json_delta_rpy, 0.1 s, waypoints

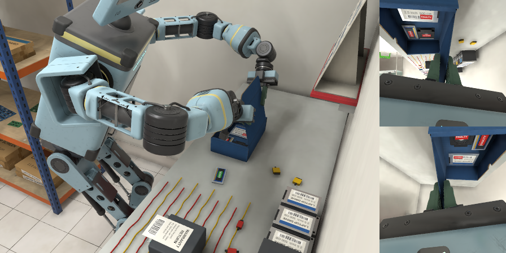R 538 -37 151, 40 61 -68, -92 31 -26, 7. L 589 108 148, -7 -72 -69, 91 -33 25, 12. Base. Camera 477 -1034 806, -11 82 -57, 99 14 -1

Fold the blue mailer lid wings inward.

{"right": {"position": {"x": 0.0, "y": 0.2, "z": -0.6}, "rotation": {"roll": -0.1, "pitch": -0.4, "yaw": -0.6}, "grip": 0.00}, "left": {"position": {"x": 3.1, "y": 50.9, "z": 20.0}, "rotation": {"roll": 4.2, "pitch": -1.7, "yaw": 1.6}, "grip": 0.73}, "base": {"forward": 0.0, "left": -0.1, "turn_left": 0.0}}
